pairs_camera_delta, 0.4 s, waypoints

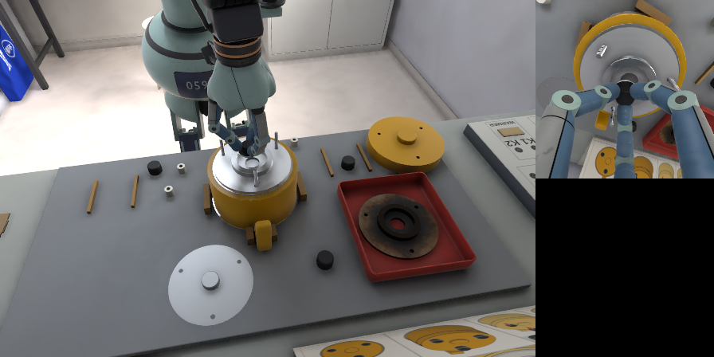R -34 -58 548, 2 67 74, 100 -8 5, 15, tips 0 -15 146, 13 8 146, -14 8 146. Base. Camera 518, -2 -67 -74

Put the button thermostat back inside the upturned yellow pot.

position x=+7 y=+3 z=+6 rotation rx=+0.1 ry=+0.2 rz=-0.2 grip=-15 thumb thumb_x=+0 thumb_y=+9 thumb_z=-4 index index_x=-11 index_y=-7 index_z=-6 middle middle_x=+11 middle_y=-7 middle_z=-6 | base forward=+0 left=+0 turn_left=+0.0
